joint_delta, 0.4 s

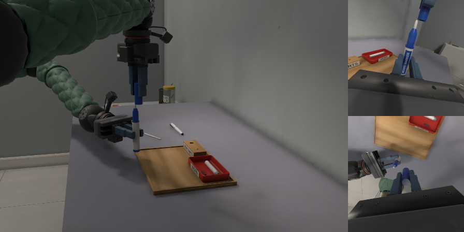R joints 107 32 -92 93 -76 96 33, 805 -82 237, 0 -1 -100, 48 -87 1, 20. L joints 91 42 -106 112 118 17 148, 801 -43 111, 49 -87 0, -87 -49 0, 18. Torso joints 452. Camera 645 -961 411, 27 93 -26, 96 -28 1

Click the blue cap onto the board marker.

R500468504491499497523480 L501500499501501501499482
